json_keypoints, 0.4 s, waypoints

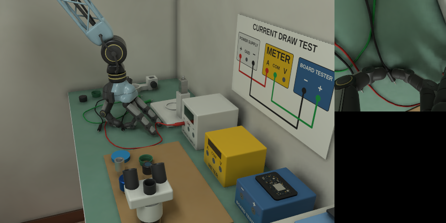R 706 10 763, 0 -5 -100, 43 -90 4, 10, tips 0 -20 157, 30 125 156, 0 13 160, -30 125 157. Camera 101 -793 1321, 64 62 -45, 69 -72 -1
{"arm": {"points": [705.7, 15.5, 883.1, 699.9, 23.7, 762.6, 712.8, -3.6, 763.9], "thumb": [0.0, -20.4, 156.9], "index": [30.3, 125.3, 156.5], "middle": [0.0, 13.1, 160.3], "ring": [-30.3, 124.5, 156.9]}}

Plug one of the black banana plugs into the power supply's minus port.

{"arm": {"points": [705.5, 15.3, 879.7, 701.8, 18.3, 759.4, 710.4, 0.2, 760.4], "thumb": [0.0, -2.1, 145.9], "index": [30.3, 115.7, 164.0], "middle": [0.0, -16.4, 139.2], "ring": [-30.3, 114.8, 164.5]}}
